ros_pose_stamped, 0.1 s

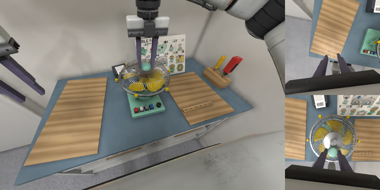R 496 -133 302, 0 0 -100, -13 -99 0, 43. L 420 260 314, 0 0 -100, 35 -94 0, 39. Base. Head -15 50. Camera 144 -20 534, 62 -17 -76, -27 -96 0
right_pose: {position: {x: 0.4958, y: -0.1333, z: 0.3024}, orientation: {x: -0.998, y: 0.063, z: -0.001, w: 0.001}}
right_gripper: {position: 0.0427}
left_pose: {position: {x: 0.4204, y: 0.2605, z: 0.3138}, orientation: {x: -0.984, y: -0.176, z: 0.000, w: 0.000}}
left_gripper: {position: 0.0388}
base: {forward: 0.0000, left: 0.0000, turn_left: 0.000}
head: {pan: -0.270, tilt: 0.869}

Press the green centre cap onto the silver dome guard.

right_pose: {position: {x: 0.5149, y: -0.1355, z: 0.2984}, orientation: {x: -0.998, y: 0.063, z: -0.002, w: 0.001}}
right_gripper: {position: 0.0299}
left_pose: {position: {x: 0.4204, y: 0.2604, z: 0.3139}, orientation: {x: -0.984, y: -0.176, z: 0.000, w: 0.000}}
head: {pan: -0.268, tilt: 0.868}
